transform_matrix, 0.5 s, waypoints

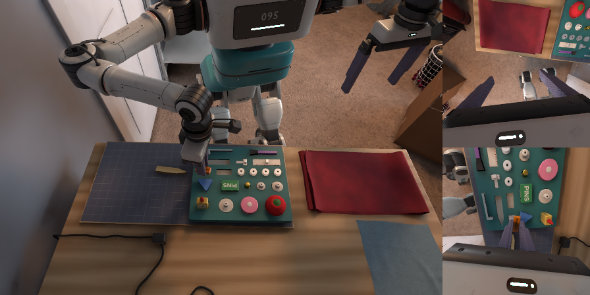R 432 -260 80, 0 -1 -100, 90 -44 1, 17. L 380 213 250, 0 0 -100, 0 -100 0, 128. Camera 786 -287 702, -55 13 -83, 23 97 0
right matrix: 0.440 0.898 0.003 0.432 0.898 -0.440 -0.006 -0.260 -0.004 0.005 -1.000 0.080; gripper: 0.017
left matrix: 1.000 0.000 0.000 0.380 0.000 -1.000 0.001 0.213 0.000 -0.001 -1.000 0.250; gripper: 0.128

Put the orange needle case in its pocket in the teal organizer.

right matrix: 0.245 0.969 0.002 0.434 0.969 -0.245 -0.002 -0.198 -0.001 0.002 -1.000 0.057; gripper: 0.011
left matrix: 1.000 0.001 -0.001 0.380 0.001 -1.000 0.000 0.213 -0.001 0.000 -1.000 0.249
